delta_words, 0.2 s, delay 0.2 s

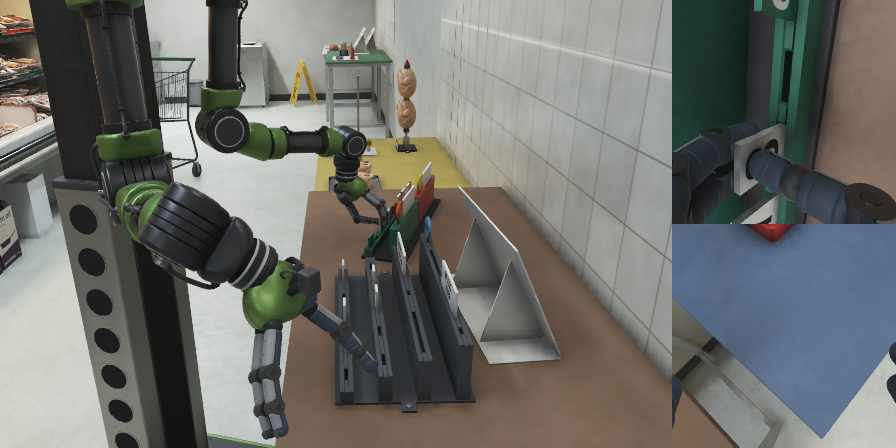R -24 409 537, 42 81 -40, -69 0 -72, 126, tips 0 -75 146, 12 74 147, -12 74 147. L 92 582 1464, 55 82 -18, -77 58 28, 0, tips 0 -11 134, 12 -24 149, -12 -24 149. Base. Camera 622, -1 37 93, 100 2 0

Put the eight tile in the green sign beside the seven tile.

R right 0 L down 1 tipaway 0 open 5t500498499i500488501m500488501 B500500500
